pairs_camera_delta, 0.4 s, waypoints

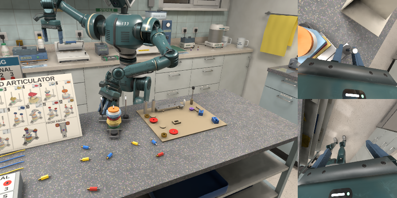R -585 -359 1323, -3 90 43, -92 -19 35, 110. L -239 62 1109, -39 92 4, -71 -32 63, 28. Base. Camera 600, 3 -90 -43

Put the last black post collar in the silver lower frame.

R: position x=+0 y=+0 z=+0 | L: position x=-1 y=+27 z=+14 rotation rx=-0.1 ry=-0.1 rz=+0.0 grip=-28
